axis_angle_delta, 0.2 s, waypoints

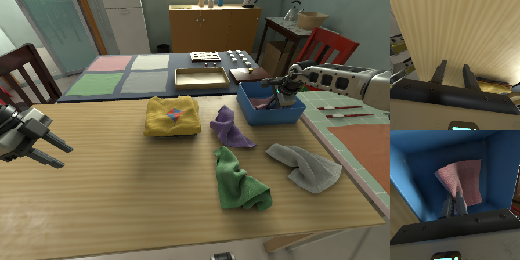R 641 -395 818, 40 -1 -92, 92 -2 40, 8. L 393 316 891, -1 -34 -94, 100 -2 0, 39. Base. Head -6 46. Camera 120 -8 1233, 69 -7 -72, -10 -99 0

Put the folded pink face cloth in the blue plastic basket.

right position: -0.6 0.0 -0.6; rotation: 0.10 0.97 0.24 2.1; gripper: 0.4
left position: 0.0 0.0 0.0
base: 0.0 0.0 0.0
